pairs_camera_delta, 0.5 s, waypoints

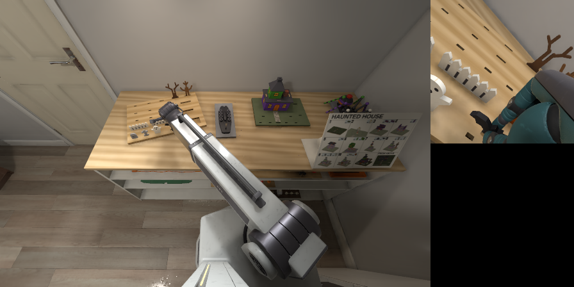R -252 -117 936, -1 54 84, -30 -80 51, 0, tips 21 37 123, 20 53 121, 5 29 74, -8 26 70, -17 29 63. Base. Head 0 57. Camera 799, 0 -54 -84

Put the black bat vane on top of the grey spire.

position x=+182 y=-84 z=-22 rotation rx=+0.0 ry=+2.2 rz=+3.2 thumb thumb_x=+1 thumb_y=+10 thumb_z=-3 index index_x=+0 index_y=-10 index_z=-4 middle middle_x=+0 middle_y=+0 middle_z=+0 ring ring_x=+0 ring_y=+0 ring_z=-2 little little_x=+1 little_y=+1 little_z=+1 | base forward=+0 left=+0 turn_left=+0.0
